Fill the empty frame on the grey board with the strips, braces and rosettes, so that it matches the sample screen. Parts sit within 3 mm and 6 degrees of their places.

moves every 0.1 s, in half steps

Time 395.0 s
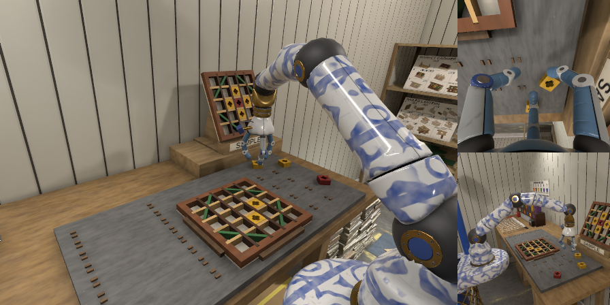C523 R528592462500600500490500599051t500467646i529516647m471516647e543508383

R508514569502508499500
R507518555
R505522538
R501520521
R501516508
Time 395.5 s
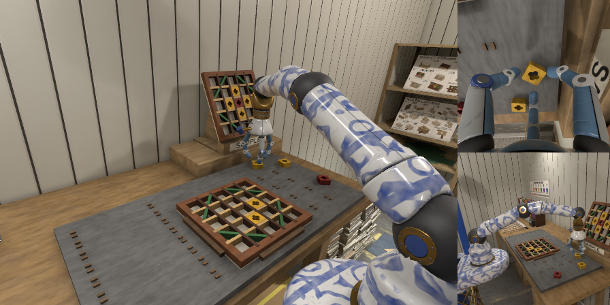C523 R529597473501600500492500600051t500467646i529516647m471516647e545525394

hold
R500502500
hold
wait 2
R500504500
R500510500503500501500
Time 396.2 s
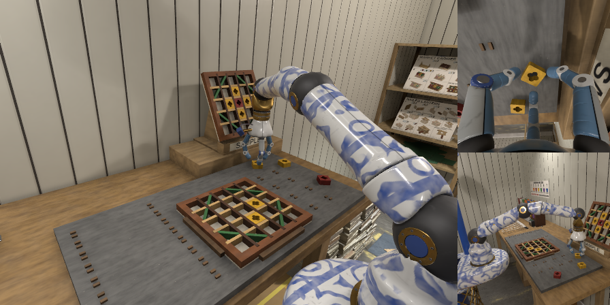C523 R529598473500600500492500600051t500467646i529516647m471516647e545525394

R500514500
R500514500t500502500i497499500m503499500
R500514500t500508500i493496500m508496500
R500510500t500501500i498499500m503499500
Rt500505499i493496498m507496498
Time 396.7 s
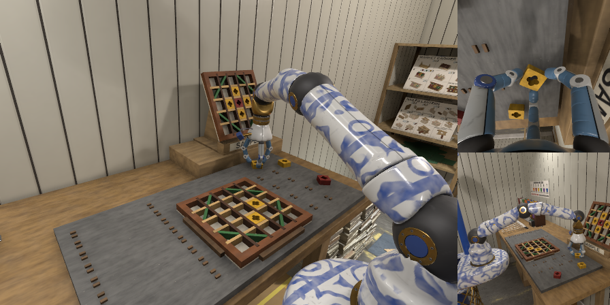C523 R529602473500600501492499600042t500472646i526514647m475514647e545525394

Rt500503500i500501500m500500499
hold
Rt500499500i499500500m502500500
Rt500503499i493496498m508496498
Rt500507497i487493495m513493495
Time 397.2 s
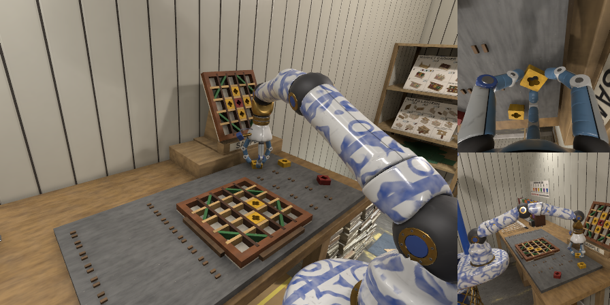C523 R529602473500600502492498600040t500473646i526514647m475514646e545525394

Rt500509496i485492494m515492494
R500496500
R500484500t500505498i486495495m514495495
R501470497i485497495m515497495
R499462492t500502500
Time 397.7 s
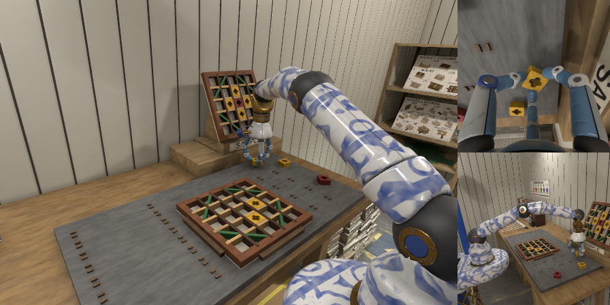C523 R529599473500600502492498600033t500479644i524510646m476510646e545524393

R494458483i485498495
R489462464
R484470442m516498495
R476478421498490501500i484498495m516498494
R471486408496480501500
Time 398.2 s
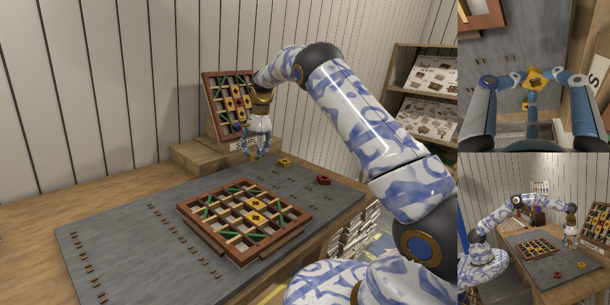C523 R525590461499600502489498599033t500479644i524511646m476511646e543508382

R470492404496478501500
R469496403496478501500i484498494m516498494
R468498399496476501500t500501499
R469498401496476501500
R471498400496476501500t500501500i484499495m516499495
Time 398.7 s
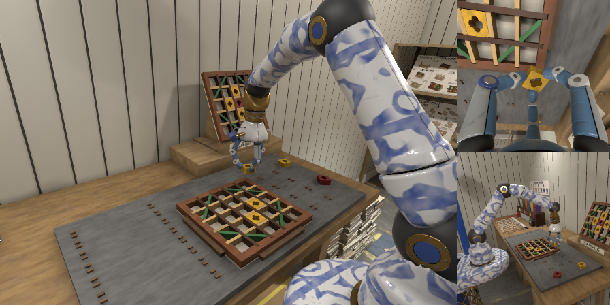C523 R517589434497600500468499595033t500479644i524511646m477511646e543491364

R469498401496476501500
R469498403496476501500t500501500
R469500401496476501500m516499494
R471502406496478501500t500499500i484499494
R472504410496480501500
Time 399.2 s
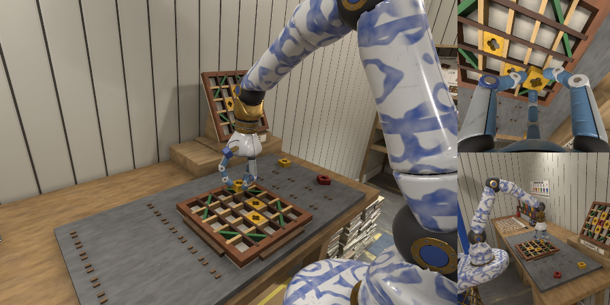C523 R509589407496600497448500585034t500479644i524512646m477512646e547483350

R476508420496482501500t500503499i487494495m513494495
R481510435496484501500t500504498
R484516450498488501500
R489520464498490501500i486496495
R493520479498492501500m514496495
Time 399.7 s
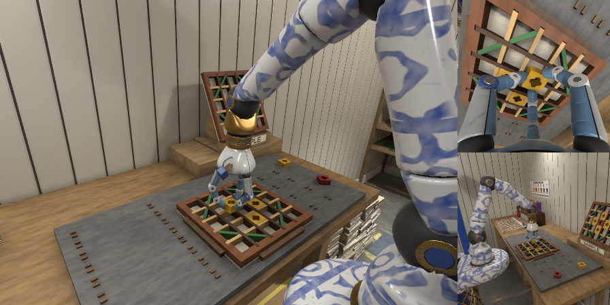C523 R504593390496600495436501577033t500479644i524511646m476510646e548480344

R500516494498494501500
R500508500
R500502500m514497495
Rt500503499i486497495
hold
hold
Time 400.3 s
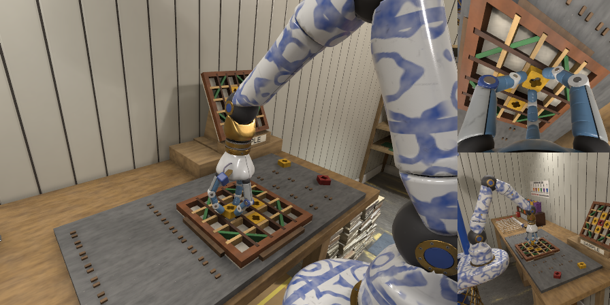C523 R504595389496600495434501575033t500479644i524511646m476510646e547481344

hold
hold
R502504499503502503500
R504508499508502506500
R503506501506502506500
R501504504503500503500
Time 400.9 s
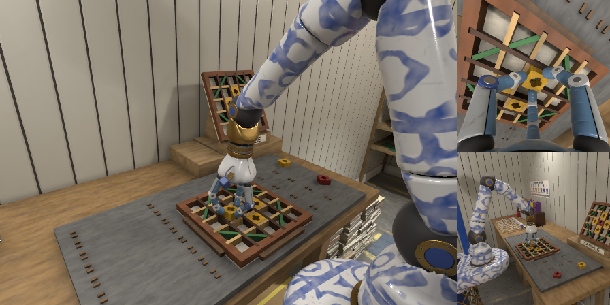C523 R504596389492600498435496576033t500479644i524511646m476510646e549480344

R501504502512500498500
R501504496520500497500
R501504496515500499500
R499504498
R500506500i485498495m514497495
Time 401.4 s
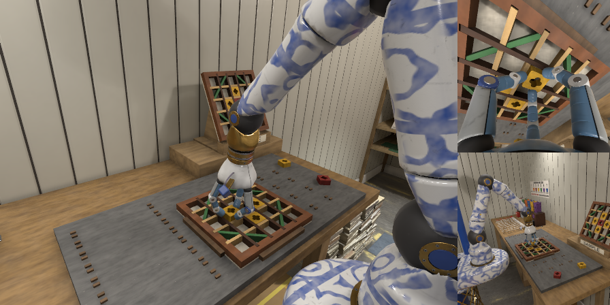C523 R504597389493599508435489575033t500479644i524511646m477510646e549479340

hold
R500502500
hold
hold
hold
Rt500501500i493498498m508499498
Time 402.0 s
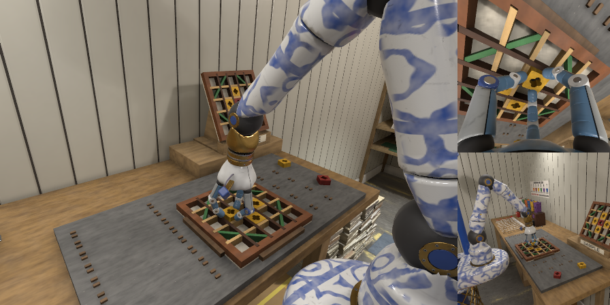C523 R504598389493599508435489575033t500479644i524511646m476510646e548479341

Rt500499500i499500500m501500500
Ri501501500m499500500
Rt500498500i501501500m499501500
Rt500498500i501501500m498501500
Rt500497500i502502500m498502500
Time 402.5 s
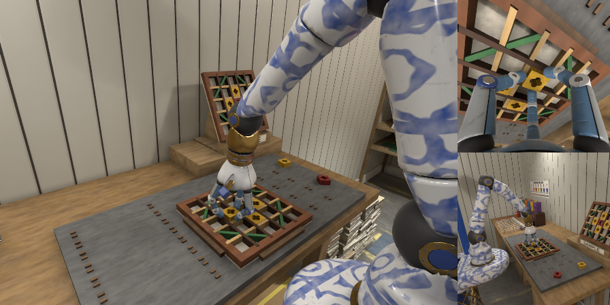C523 R504598389493599508435489575037t500477644i526512646m474511646e548479341

Rt500493501i504504500m496504500
Rt500492502i503504500m497504500
Rt500493502m498504500
Ri500502500
R500492500
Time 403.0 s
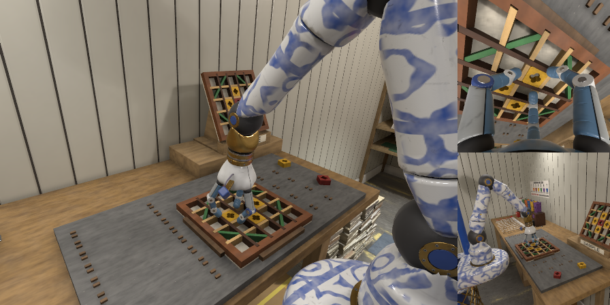C523 R504598389493599508435489575050t500468646i529516646m471516646e548479341

R500480500t500499500
R508474506500502500500t500499500
R523474517498506501500
R546480533497512499500
R566486549497518499500
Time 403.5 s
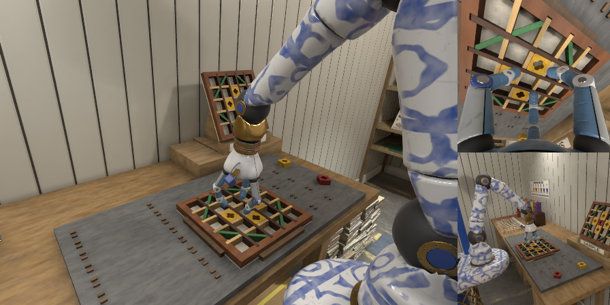C523 R508593391493599508438490578051t500467646i529517646m471516646e553478339

R578490557497520499500
R582496562497520499500
R584498563497520499500
R587500565497522497500e499506528
R585500561497522497500
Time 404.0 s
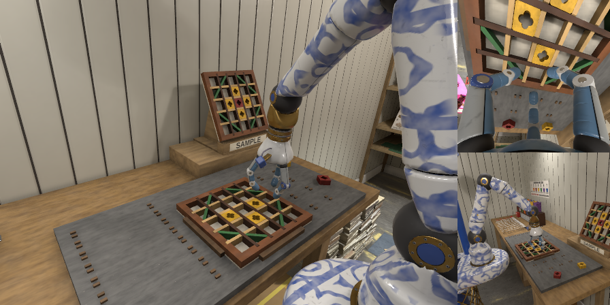C523 R530591408495600506454493588051t500467646i529517646m471516646e556479346

R584500563499522498500
R587500565499522498500
R587500565497522497500
R584500563497522497500
R584500561499520498500
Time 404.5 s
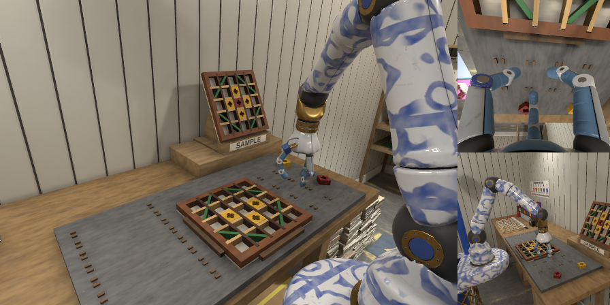C523 R554591426498600503473497596051t500467646i529517646m471516646e557483358

R586500563499522498500
R584504561497522499500
R576508558497518499500
R566510549499516498500
R554514538501514497500
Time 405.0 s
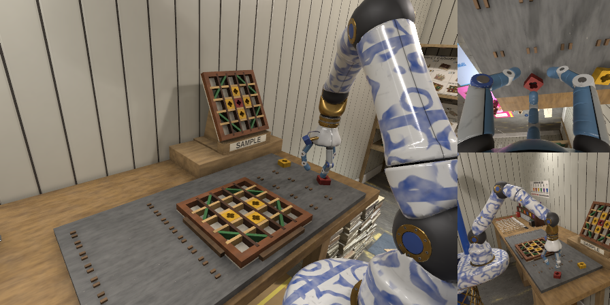C523 R578592443499600500493500600051t500467646i529517646m471516646e562492373

R538518529502510499500
R524520521500506500500
R512520509499506498500
R503514501
R500504500502502499500
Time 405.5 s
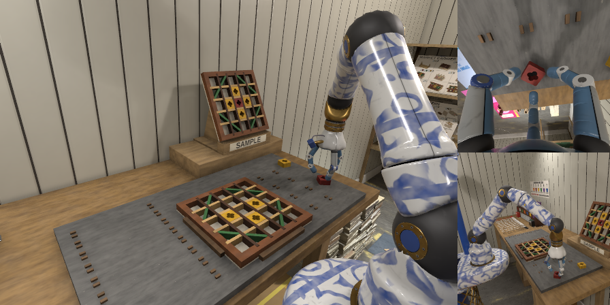C523 R584597448500600499500501600051t500467646i529517646m471516646e563497379

hold
R500500500
hold
hold
R499506498
R501512497502500499500
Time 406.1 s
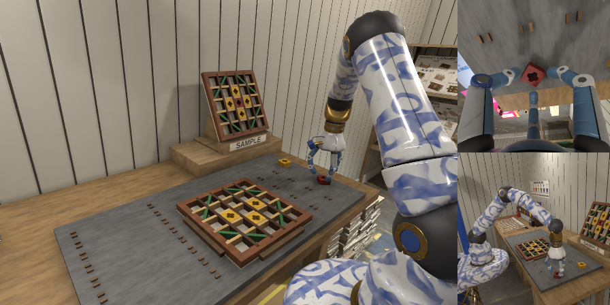C523 R584599448500600500501500600051t500467646i529517646m471516646e563497379

R502514499
R500516500t500502500i498499500m502499500
R500514500t500508500i493496500m507496500
R500508500t500501500i499499500m502499500
R500504500t500504499i494496498m506497498
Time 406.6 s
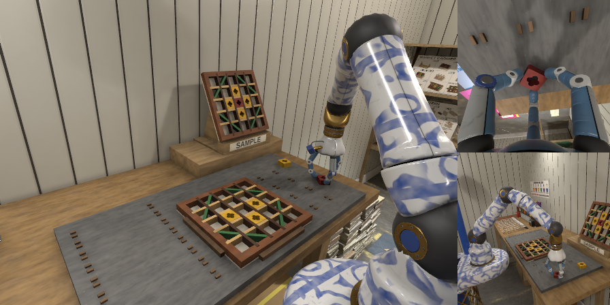C523 R584602448500600501501499600043t500471646i526515647m474515647e563498380

Rt500503500i500501500m500501500
hold
Rt500503501i501501501m499501501
Rt500501500i497498499m503498499
Rt500504498i492495497m508495497
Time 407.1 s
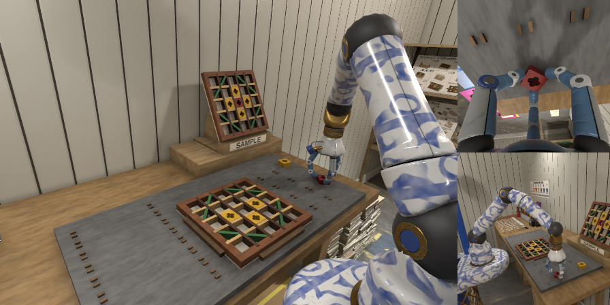C523 R584602448500600501501499600040t500474647i525514646m474515646e563498380

Rt500508496i486492495m514492495
R500496500t500509496i487493495m513493495
R500484500m513495495
R499470498t500503499i487497495m514497495
R494460496
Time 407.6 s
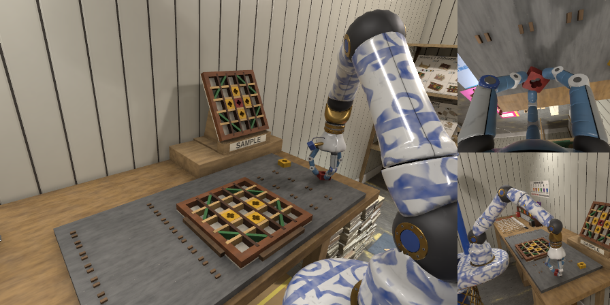C523 R584597448501600501501499600033t500479644i524511645m476511645e563496379

R486458490498496501500i486498495
R471464478498490501500e485478471
R454470467498486501500
R435478455499482503500m515498495
R424486447499478503500i486498495
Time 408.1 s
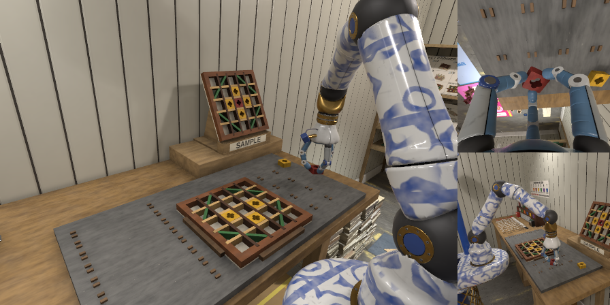C523 R573590440499600501490499600033t500479644i524511645m476511645e560489369

R420490442498476501500
R415494439496476501500t500502500i485498495
R417498440497478503500t500501500
R418500442497478503500
R415500441497476503500i485499495
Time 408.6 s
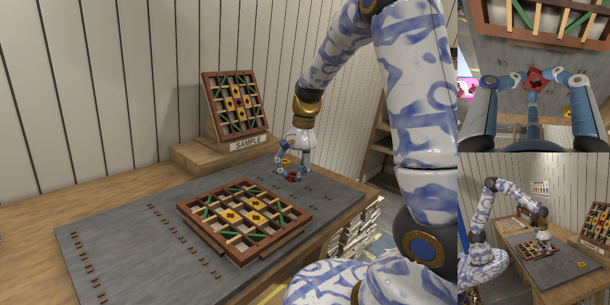C523 R548588422498600499466500594033t500479645i524511645m476512646e557482356

R415500439497476503500
R417500440497478503500
R417500440496478501500m515498495
R418500444496478501500
R425504446497478503500t500500499m515499495
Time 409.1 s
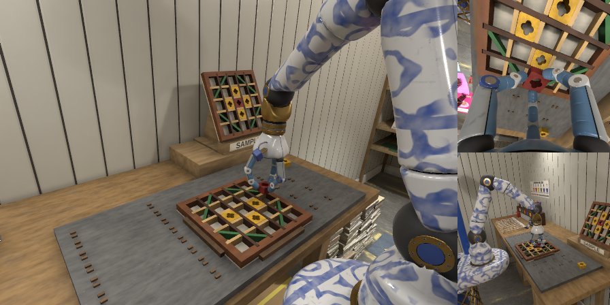C523 R525589406497600496447502585033t500479645i523512645m476512646e554480347

R434508451497480503500i485499495
R444512461499484503500t500499500
R455516469499488503500
R469520477499490503500t500504499i488495496m512495496
R485520488498492501500m512495495
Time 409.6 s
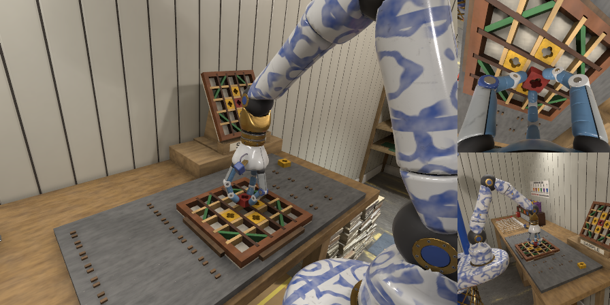C523 R513593396496600495436502577033t500479644i524511645m476511646e550480346

R494518496498494501500
Rm513496495
R500502500501500502500
Ri487497495
hold
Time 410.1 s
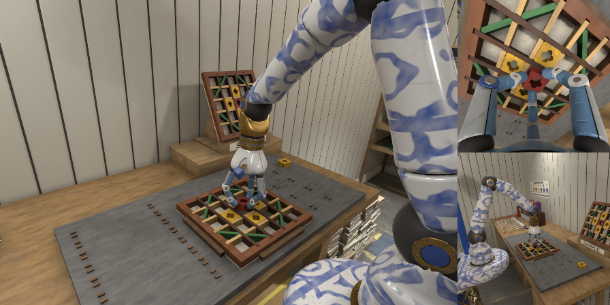C523 R513595396496600494435501576033t500479644i524511646m476511645e549481347

hold
Rm513497496
hold
hold
R502506499503500501500
R504512499503502503500
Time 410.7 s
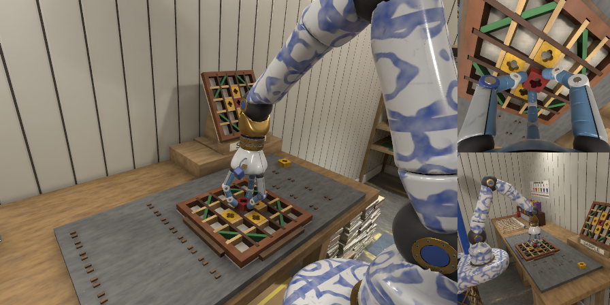C523 R513596396495600495435500576033t500479644i524511645m476511646e549481347

R504508499503502503500
R503504503
R500502500511500500500
R499504496520500497500
R501504496516500498500
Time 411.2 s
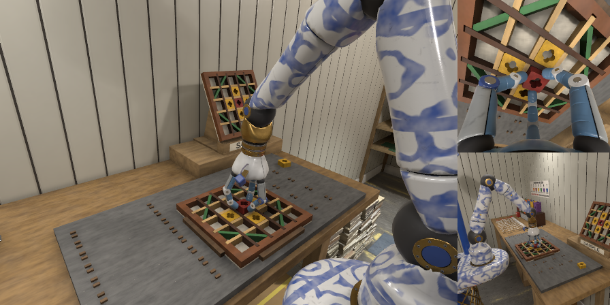C523 R513597396494600504435493576033t500479644i524511645m476511646e550480344

R501504497i487498495
R500502500500500500500m514497495
R499502498
hold
Rm514498495
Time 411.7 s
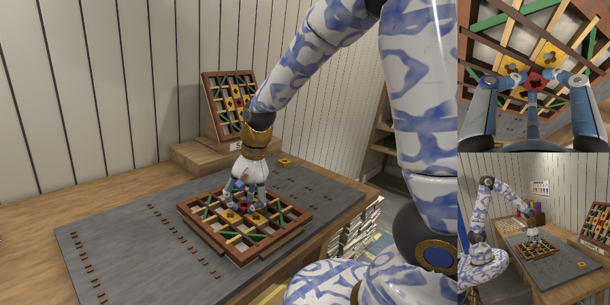C523 R513598396494600506435491576033t500480644i524511645m476511646e550479344

hold
hold
Rt500501499i493499498m507498498
Rt500499500i499500500m500499500
Ri501500500m499500500
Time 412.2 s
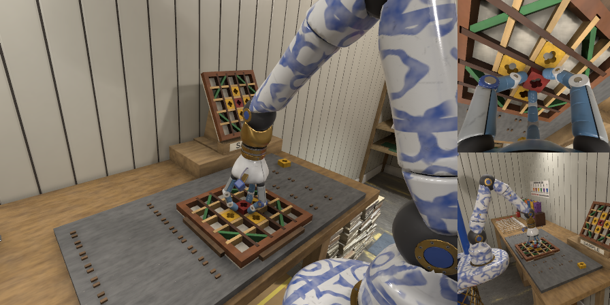C523 R513598396494600506435491576034t500479644i524511646m475511646e550479344

Rt500498500i501501500m499501500
Rt500498500i502501500m499502500
Rt500497500i502502500m498502500
Rt500492501i504504500m496504500
Rt500492502m497503500
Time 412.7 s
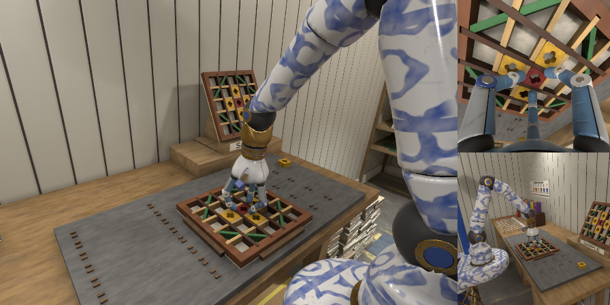C523 R513598396494600506435491576041t500475644i527513646m472513646e550479344

Rt500492502i502503501
Rm500502501
R500494500t500495501m500501500
R500482500t500496501
R505474509
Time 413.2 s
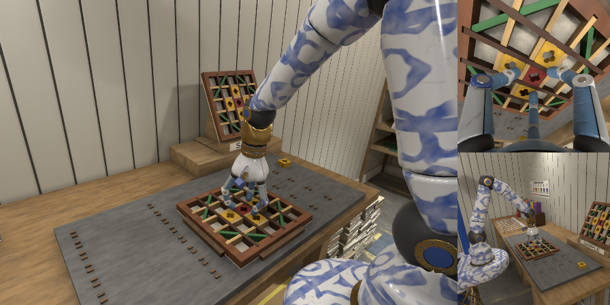C523 R513596396494600506435491576051t500466646i529516647m471516646e551479343

R513476523499502498500t500500501
R522480545497504499500t500501500
R534486566497504499500t500501500
R542492581497504499500
R547494589499506498500
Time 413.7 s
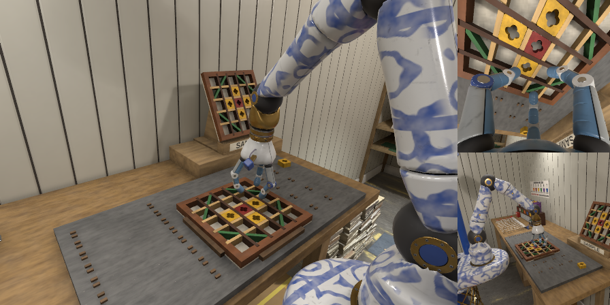C523 R520591410496600505438494578051t500467647i529516647m471516646e552480348

R548496593499506498500e488524549
R547500591499506498500e487528553
R547502591499506498500
R547500591500508500500
R547500591500508500500
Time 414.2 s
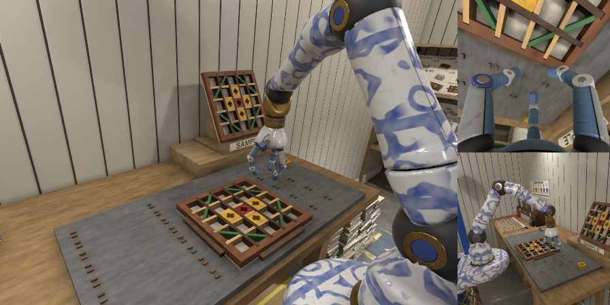C523 R533591435497600503442496582051t500467647i529516647m471516646e550489364

R547500591499506498500
R547500591499506498500
R547500589499506498500
R549502589499506498500
R546506588502506499500
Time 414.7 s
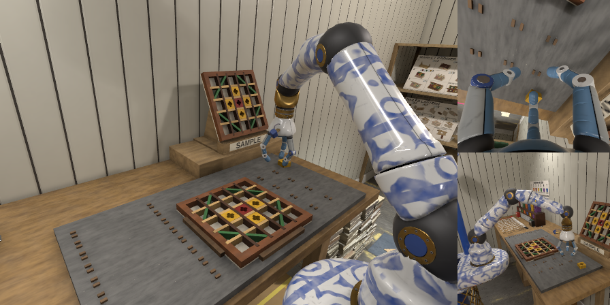C523 R546591460499600500447500585051t500467647i529516647m471516646e552504383

R542508581502506499500
R535510568
R528516556502502499500
R521520541500504500500
R511520526500504500500
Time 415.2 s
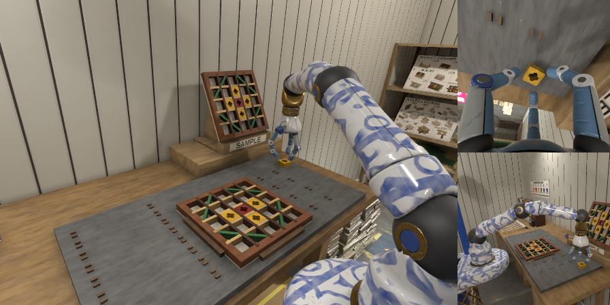C523 R555594477500600500450500587051t500467647i529516647m471516646e559523397

R504520511
R501512504
R500506500
hold
hold
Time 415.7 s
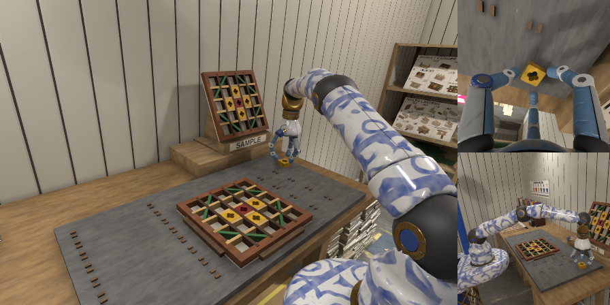C523 R556598479500600500452500587051t500467647i529516647m471516646e559526399

hold
hold
R499504498502502499500
R499510498
R499514498
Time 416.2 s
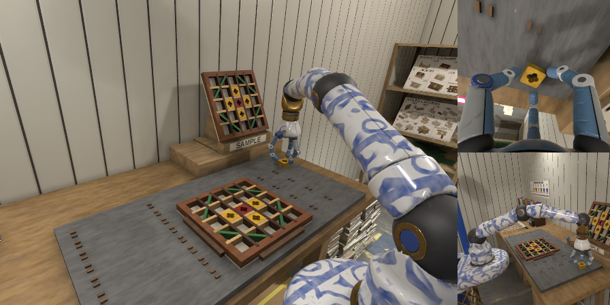C523 R556599479500600501452499588051t500467647i529516647m471516646e559525398

R500516500t500503500i497499500m502499500
R500512500t500509500i492496500m507497500
R500508500t500502500i498499500m501500500
Rt500505499i493496498m507497499
R502502499t500504500i499500500m499500500
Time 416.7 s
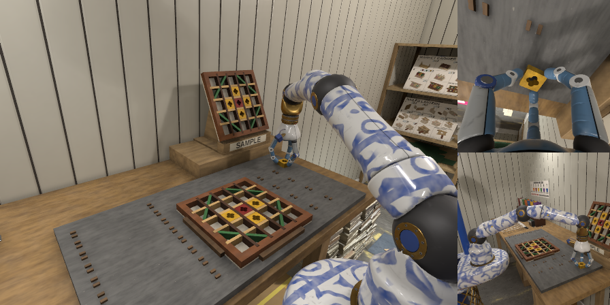C523 R556602479500600501452499588041t500472646i525514646m474515646e559526398

Rt500504499i496498499m503498499
R500500500t500506498i491495497m508496497
Rt500509496i486492494m514493495
Ri486493494m514493495
hold
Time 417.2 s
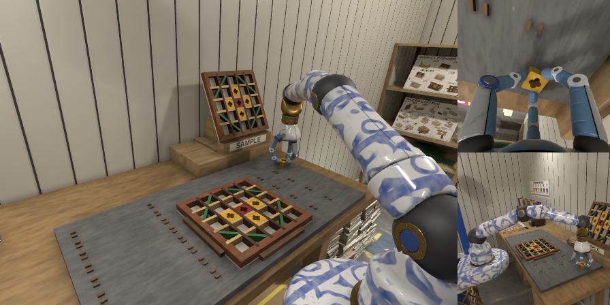C523 R556602479500600501452499588033t500479644i523510645m475512646e559526398

R500496500i487497495m514494495
R500484500t500504499i486498496m514495495
R499468498
R497460492
R491458486500498500500i485498495
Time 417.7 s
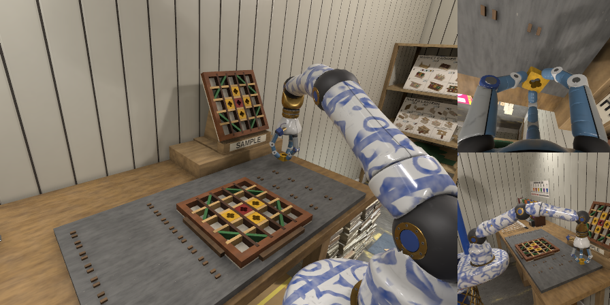C523 R555595478500600501452499588033t500479645i523511646m475512646e559523397

R478464469m515496495
R466468453498496501500
R455476433498494501500t500503499i485498495
R446484421498494501500e464430441
R442490415496494501500m516496494
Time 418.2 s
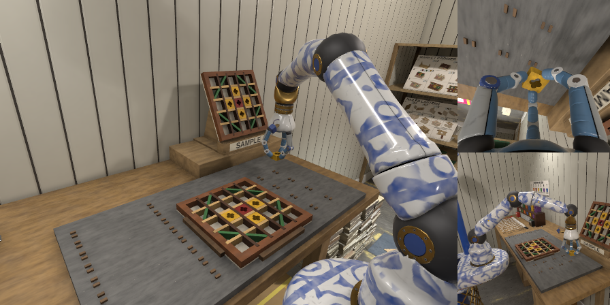C523 R544589461499600501448499585033t500480645i523511646m475512646e552506385

R440496415496492501500i485498494
R440498415496492501500t500502499
R439498413496494501500
R442498415496494501500m515497495
R441500413496494501500i485499495
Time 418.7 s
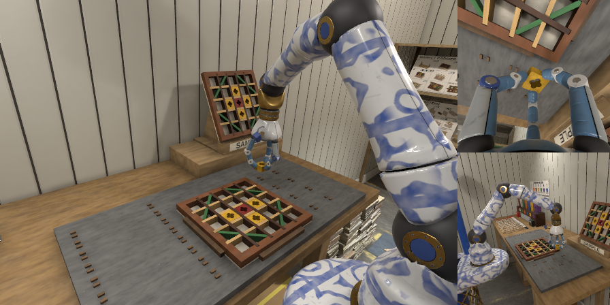C523 R528588437498600499442500582033t500479645i522511646m475512646e547492368

R439500413496492501500t500502499
R440498415496492501500m516497494
R443500418496494501500t500501499
R446504421496494501500i484499494
R452508430496494501500
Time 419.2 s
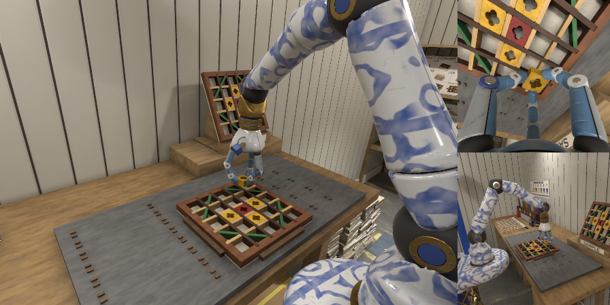C523 R512589414497600496437501578033t500479644i522511646m475512646e545485355

R458512443t500501500
R469516454498496501500
R475520466498494501500m516498494
R488520483
R496516495
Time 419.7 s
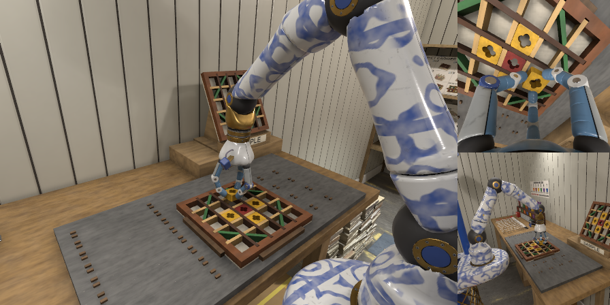C523 R505594405497600495435501576033t500479645i522512646m475513646e543485352

Ri484500494
R502502499t499500500m517498494
hold
Ri485499494
Rt500505498i488494495m513494495
hold
